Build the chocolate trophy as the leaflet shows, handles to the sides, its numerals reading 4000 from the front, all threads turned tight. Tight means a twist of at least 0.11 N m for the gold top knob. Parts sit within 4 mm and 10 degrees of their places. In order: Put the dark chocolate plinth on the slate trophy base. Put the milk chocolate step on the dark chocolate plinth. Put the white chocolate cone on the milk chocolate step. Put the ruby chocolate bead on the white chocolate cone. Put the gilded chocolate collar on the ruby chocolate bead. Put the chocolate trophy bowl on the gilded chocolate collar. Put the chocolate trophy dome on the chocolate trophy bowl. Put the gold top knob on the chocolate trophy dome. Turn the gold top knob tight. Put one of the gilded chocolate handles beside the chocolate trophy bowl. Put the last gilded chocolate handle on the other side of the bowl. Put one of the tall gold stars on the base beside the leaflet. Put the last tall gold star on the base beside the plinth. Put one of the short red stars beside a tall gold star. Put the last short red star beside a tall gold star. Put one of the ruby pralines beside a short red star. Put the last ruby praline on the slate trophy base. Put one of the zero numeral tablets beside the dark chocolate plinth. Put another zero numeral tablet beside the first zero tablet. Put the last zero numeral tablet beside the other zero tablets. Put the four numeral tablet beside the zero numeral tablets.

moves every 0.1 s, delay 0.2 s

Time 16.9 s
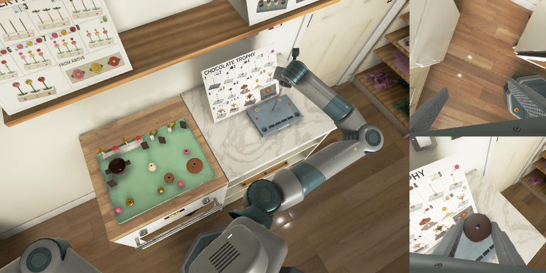C563 R597731442520581555595500467056e643703350 L340752195500600500553500585128e398687256

R500507498
R500507499
R500507499e500505501
R499507499501500501500
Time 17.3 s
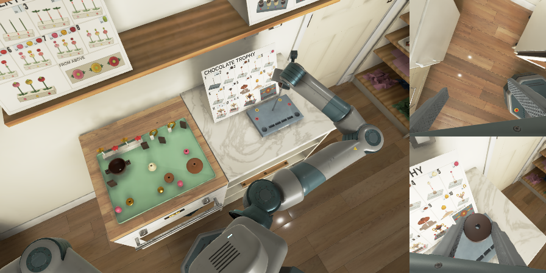C563 R596734442520581555594499467056e643703350 L340752195500600500553500585128e398687256

R499507499
R499507498
R499507498
R500507498
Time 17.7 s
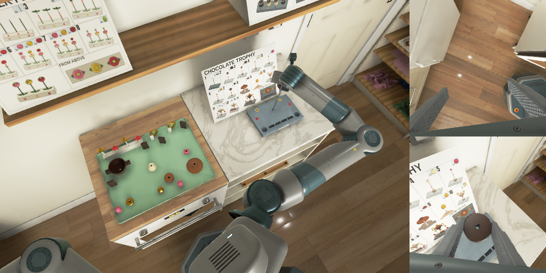C563 R596737442520581556594500467056e644705349 L340752195500600500553500585128e398687256

R500507499
R500507499
R500507499
R501508498
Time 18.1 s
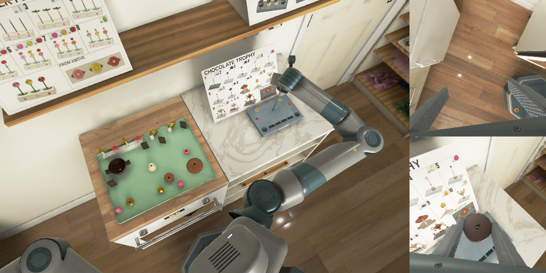C563 R596740442519581556594500467056e644705349 L340752195500600500553500585128e398687256

R501509498
R500511498e499504501
R500514498e500505501 Le500502501
R500517498e500505499
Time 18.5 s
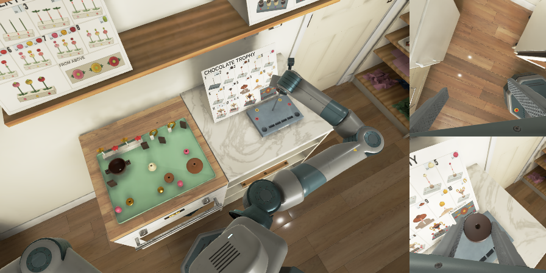C563 R596743442520581556594500467056e644705348 L340752195500600500553500585128e398687256

R500524498e501505498
R500530498e500506499
R500536498e499507500
R499537498e500508499
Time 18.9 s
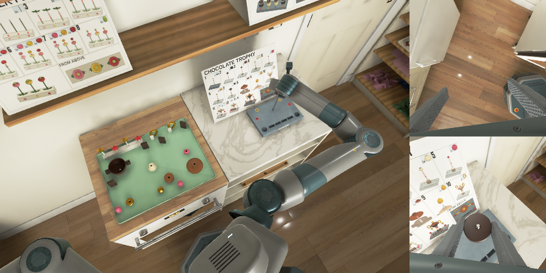C563 R596750442520581556594500466056e645707347 L340752195500600500553500585128e398687256

R500538498e500508499
R500539497e499506501
R500539498e498508502
R500539498e497507504
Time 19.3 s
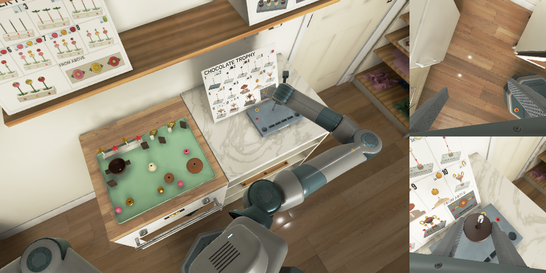C563 R596763442520581556594500466056e645710347 L340752195500600500553500585128e398687256

R499537498e497508504
R500537498e497509504
R499531498
R500525498
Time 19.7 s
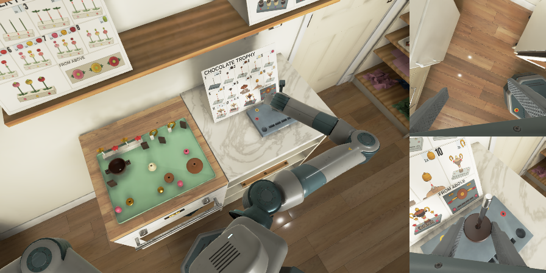C563 R596778442520581556594500466056e644712347 L340752195500600500553500585128e398687256

R500519498
R500514498
hold
R500502498
